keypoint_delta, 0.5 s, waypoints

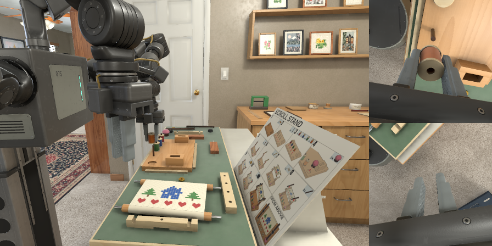R -110 136 336, -1 100 0, 82 0 -57, 18. L -143 272 824, 0 100 0, 100 0 -8, 31. Base. Camera 399, 0 24 97, 100 1 0

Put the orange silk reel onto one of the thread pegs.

R500500500 L501506514472500504532500499 B500500500
